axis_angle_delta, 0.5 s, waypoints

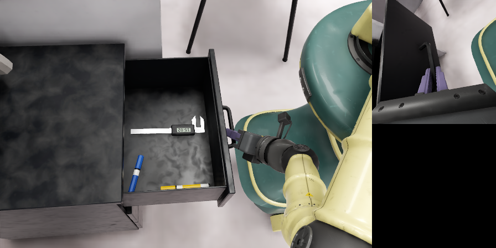R 271 -3 72, 45 -62 -65, -82 0 -57, 12. Camera 458 307 803, -8 -43 -90, -100 8 5

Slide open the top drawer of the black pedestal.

position: -9.2 0.2 0.0; rotation: -0.28 0.96 0.08 0.5; gripper: 0.0
